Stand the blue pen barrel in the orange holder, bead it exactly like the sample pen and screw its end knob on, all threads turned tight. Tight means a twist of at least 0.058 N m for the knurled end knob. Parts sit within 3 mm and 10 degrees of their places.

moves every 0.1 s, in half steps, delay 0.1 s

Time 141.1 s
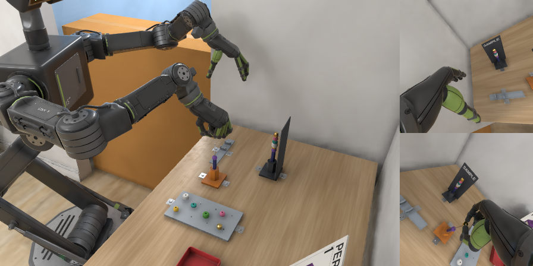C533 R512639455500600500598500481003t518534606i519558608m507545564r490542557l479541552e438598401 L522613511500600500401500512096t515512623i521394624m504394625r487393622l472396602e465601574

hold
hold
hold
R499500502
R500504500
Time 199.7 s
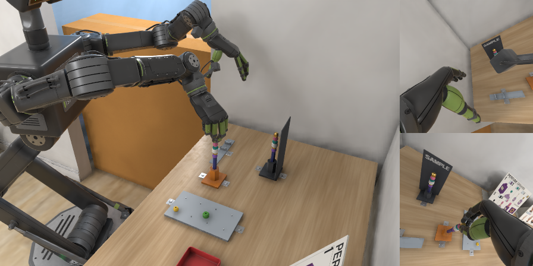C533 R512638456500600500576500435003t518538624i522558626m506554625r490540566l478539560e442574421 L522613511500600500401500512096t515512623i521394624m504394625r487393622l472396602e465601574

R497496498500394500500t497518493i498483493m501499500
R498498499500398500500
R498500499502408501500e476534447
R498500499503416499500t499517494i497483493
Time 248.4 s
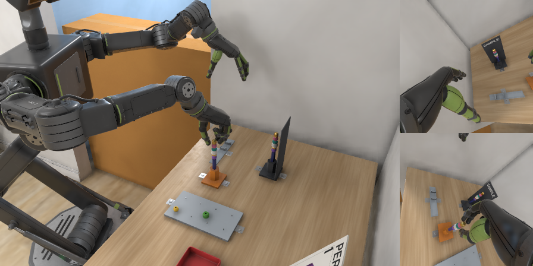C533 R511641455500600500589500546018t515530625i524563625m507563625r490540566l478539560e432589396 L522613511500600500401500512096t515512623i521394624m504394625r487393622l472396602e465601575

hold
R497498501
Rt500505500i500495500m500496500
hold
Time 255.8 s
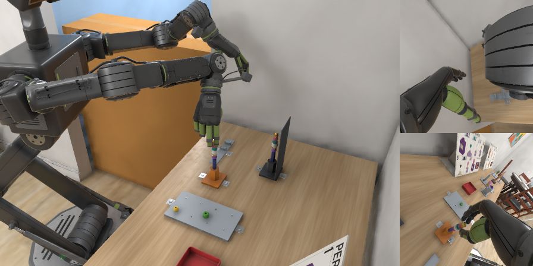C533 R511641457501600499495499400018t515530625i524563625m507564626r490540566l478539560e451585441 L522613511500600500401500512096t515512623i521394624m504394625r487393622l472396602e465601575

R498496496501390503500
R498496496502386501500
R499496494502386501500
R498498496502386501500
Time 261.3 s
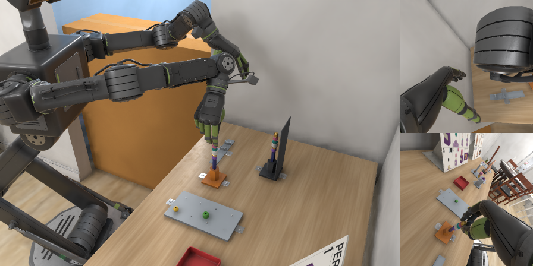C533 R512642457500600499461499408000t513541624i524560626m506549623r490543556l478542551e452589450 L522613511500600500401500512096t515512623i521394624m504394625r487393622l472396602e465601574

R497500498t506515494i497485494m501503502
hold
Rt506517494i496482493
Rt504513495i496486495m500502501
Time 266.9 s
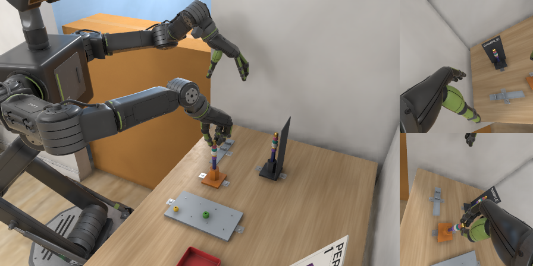C533 R512641455501600501586499552007t514533625i524557626m506554625r490541566l479539560e432591395 L522613511500600500401500512096t515512623i521394624m504394625r487393622l472396602e465601574

Rt502515496i498491498m500497497r500500497l500501498
Rl501500497
Rt502514496i498490497m500496498r500500497l501501497
Rt502514495i498489496r500500497l501501497
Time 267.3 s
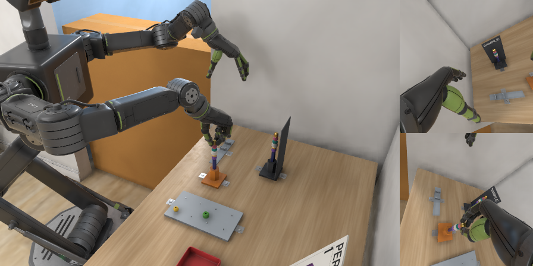C533 R512641455501600501586499552004t515535624i524557626m506553624r490541564l479539558e432591395 L522613511500600500401500512096t515512623i521394624m504394625r487393622l472396602e465601574

Rr500500497
Rl500500498
Ri497489496r500500497l500500498
hold
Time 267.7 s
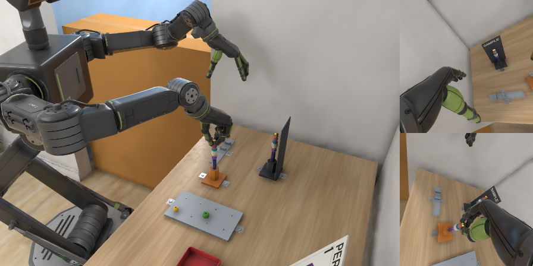C533 R512641455501600501586499552003t514536624i525556626m506552624r490541560l479540555e432591395 L522613511500600500401500512096t515512623i521394624m504394625r487393622l472396602e465601574

Rm500498499r500501497l500501498
hold
hold
R499498502499520502500i497488496r499501499l500501498
R495498504499552502500
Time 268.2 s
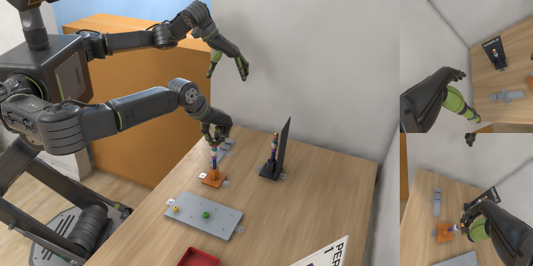C533 R512641455501600501586499552003t514536624i525556626m506552624r490541557l479541552e432591395 L522613511500600500401500512096t515512623i521394624m504394625r487393622l472396602e465601574

R494500505500572500500e509456526
R497500505498582499500t504516495i496488495r500501499e518462537
R498498503500588500500t506518494i496487495m499496498
R498500503500590500500t506520493i496486494m499495498
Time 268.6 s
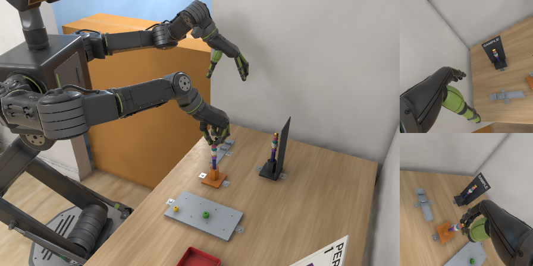C533 R511641456500600500600500507003t513536624i525555626m506552624r490542556l478542551e434583400 L522613511500600500401500512096t515512623i521394624m504394625r487393622l472396602e465601574

R498500503500590500500
R498500503500590500500t507519493e541486579
R497500505500590500500
R497500505499590502500
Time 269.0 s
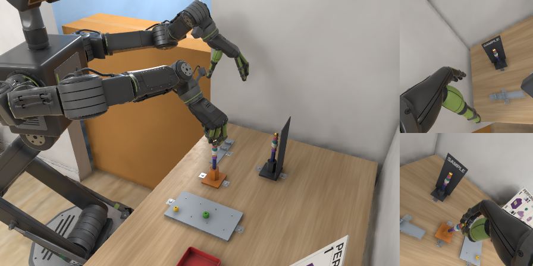C533 R512641456501600501583500444002t512537624i524555626m505552624r490543556l478542550e441580413 L522613511500600500401500512096t515512623i521394624m504394625r487393622l472396602e465601574

R497500505499578502500
R495500504500542500500
R495500504500512500500t508519492i496485493
hold
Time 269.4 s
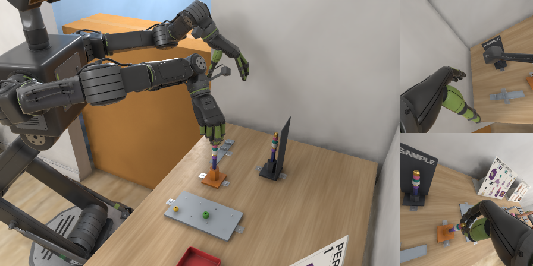C533 R512641457501600500545499411002t512537624i524555626m505552624r490543556l478542550e446580426 L522613511500600500401500512096t515512623i521394624m504394625r487393622l472396602e465601574

Rt509518493i496484493
R497500501501490503500t509514496i496486495m500497499
R498500499501466503500t509510497i497488495m501499499
R497498498500454500500t508507498i497490496m501501500
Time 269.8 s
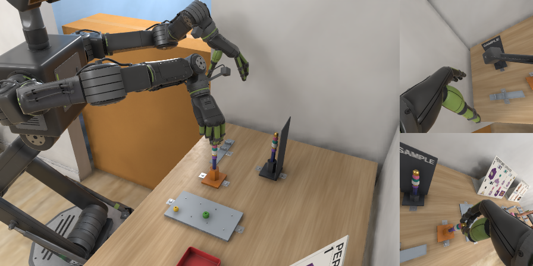C533 R511641457500600499547499412001t513538623i525556626m505552624r490543556l478542550e446580426 L522613511500600500401500512096t515512623i521394624m504394625r487393622l472396602e465601574

R495500497500470500500t506506498i498491496
Rt504505499i497491497m500501501
Rt503505499i498492498m500501501l500500501
R499498502t502504499r500500501
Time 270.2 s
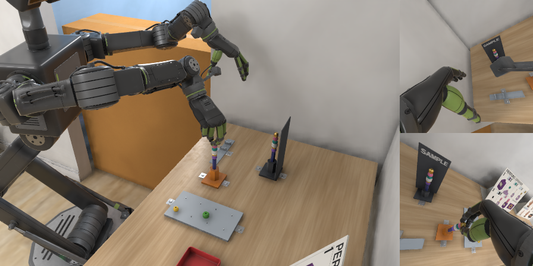C533 R511641456500600499564499423004t516536624i525557626m506553624r490543556l478542550e444579420 L522613511500600500401500512096t515512623i521394624m504394625r487393622l472396602e465601575

R498498499i498493498r500500502l501499502
R499500497t501503499m500501500r500499502l501499502
R498500496r500499502l501499502
hold
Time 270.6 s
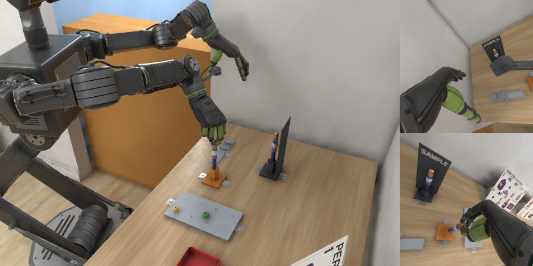C533 R511641456500600499564499423005t515535624i524557626m506553625r490542558l478541552e444579420 L522613511500600500401500512096t515512623i521394624m504394625r487393622l472396602e465601574

Rr500500501
Ri499494498r500500501l500500501
hold
Rt501502499i499497499
Rt500501500i499500500
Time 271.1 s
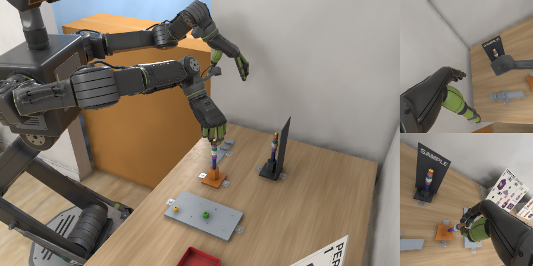C533 R511641456500600499564499423005t515535624i525556626m506554625r490542560l478541554e444579420 L522613511500600500401500512096t515512623i521394624m504394625r487393622l472396602e465601574

Rt500498500i499502500m500502500r500500499l500500499
Rt500496500i500504500m500504500
Rt500492500i500512500m500510500r500500501l501500500
Ri500513499m500511500r500499503l500500502
Rt500496500i499507499r500499505l500500503
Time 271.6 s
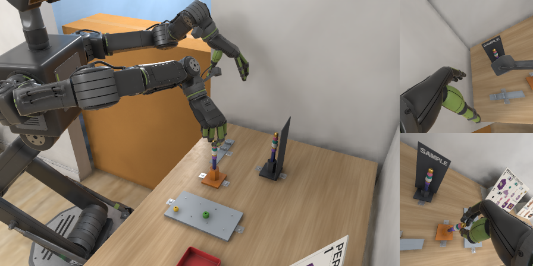C533 R511641456500600499564499423014t515531624i524561626m506558625r490542559l478541553e444579420 L522613511500600500401500512096t515512623i521394624m504394625r487393622l472396602e465601574

Ri499500499m500504501r500499505l500500503
R498494499t501501500i500497500r500499503
R498484499r500500502l500500502
R498474499501496498500
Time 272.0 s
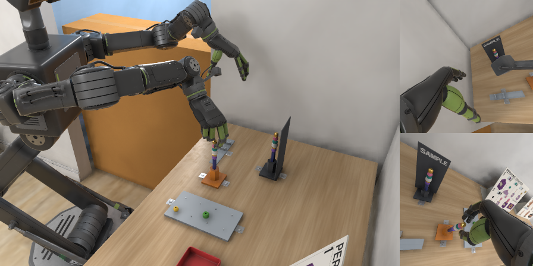C533 R511641456500600499564499423025t515527624i523567625m506566625r490540565l478541557e444579420 L522613511500600500401500512096t515512623i521394624m504394625r487393622l472396602e465601574

R497462501500488500500
R497454501500476500500l501499502
R495450497500464500500
R493450493500458500500l501499501
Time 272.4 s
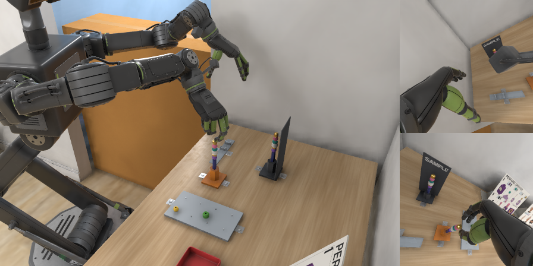C533 R511634456501600500571499430024t515528624i524567626m506566626r490540566l478540558e442576417 L522613511500600500401500512096t515512623i521394624m504394625r487393622l472396602e465601574

R491458489500460500500
R489468488500468500500
R490480490502478501500
R495488494502486501500
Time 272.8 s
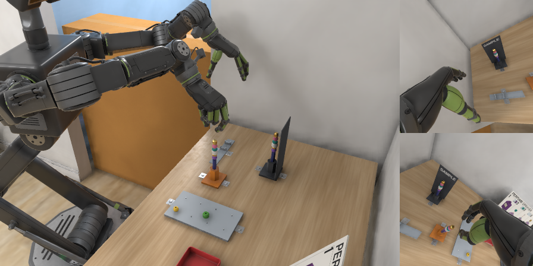C533 R510625454501600500588499452024t515528624i524566626m506566626r490540566l479539559e436574409 L522613511500600500401500512096t515512623i521394624m504394625r487393622l472396602e465601575

R497494498
hold
hold
hold
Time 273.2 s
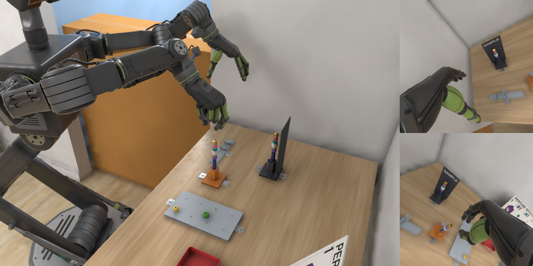C533 R509624453500600500591500458024t515528624i524566626m506566626r490540566l479539559e435574407 L522613511500600500401500512096t515512623i521394624m504394625r487393622l472396602e465601574

hold
R499502502500494500500t500501500i500498500m500499500
R499506502500484500500t500504499i499497499m500497499r500500499l500500499
R501512503500470500500t500502500m500498500r500500501l500499500
R502518504500458500500t500504499i500498499m500498499r500500498l500500499
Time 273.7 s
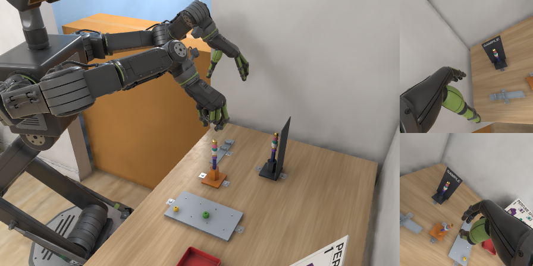C533 R510625453500600500594500465020t515530624i523564625m506565625r490540565l479539559e434574406 L522613511500600500401500512096t515512623i521394624m504394625r487393622l472396602e465601574

R502524504500448500500t500499500i501500500r500500501l500500501e489524470
R501526506500440500500t500502499i500499500m500498499r500500498l500500499
R501526506500438500500t500501500m500499500r500500498l500500498
R501526506501438498500t500502500r500500497
